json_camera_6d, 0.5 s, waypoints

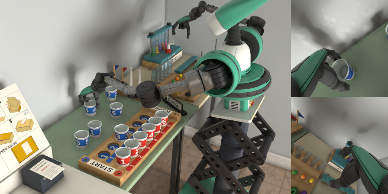R 224 -394 2134, -7 86 51, -87 -30 39, 82, tips 15 -1 124, 24 95 125, 6 95 126, -10 41 66, -22 39 60. L -300 39 1842, -3 87 48, 87 26 -42, 82, tips 15 2 125, 24 -95 125, 6 -95 125, -10 -41 66, -21 -39 60. Base. Camera 998, 2 -87 -49
{"right": {"position": [0.224, -0.394, 2.134], "rotation": [-0.494, 0.418, -0.763, -0.867, -0.305, 0.394], "gripper": 0.082, "thumb": [0.015, -0.001, 0.124], "index": [0.024, 0.095, 0.125], "middle": [0.006, 0.095, 0.126], "ring": [-0.010, 0.041, 0.066], "little": [-0.022, 0.039, 0.060]}, "left": {"position": [-0.300, 0.039, 1.842], "rotation": [0.495, -0.408, 0.767, 0.868, 0.262, -0.421], "gripper": 0.082, "thumb": [0.015, 0.002, 0.125], "index": [0.024, -0.095, 0.125], "middle": [0.006, -0.095, 0.125], "ring": [-0.010, -0.041, 0.066], "little": [-0.021, -0.039, 0.060]}, "base": [0.000, 0.000, 0.000]}

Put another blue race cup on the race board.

{"right": {"position": [0.224, -0.393, 2.134], "rotation": [-0.494, 0.418, -0.763, -0.867, -0.305, 0.394], "gripper": 0.082, "thumb": [0.015, -0.001, 0.124], "index": [0.024, 0.095, 0.126], "middle": [0.006, 0.095, 0.126], "ring": [-0.010, 0.041, 0.065], "little": [-0.021, 0.039, 0.060]}, "left": {"position": [-0.300, 0.039, 1.844], "rotation": [0.495, -0.408, 0.767, 0.868, 0.263, -0.421], "gripper": 0.065, "thumb": [0.015, -0.008, 0.125], "index": [0.024, -0.084, 0.125], "middle": [0.006, -0.084, 0.125], "ring": [-0.010, -0.041, 0.065], "little": [-0.021, -0.039, 0.060]}, "base": [0.000, 0.000, 0.000]}
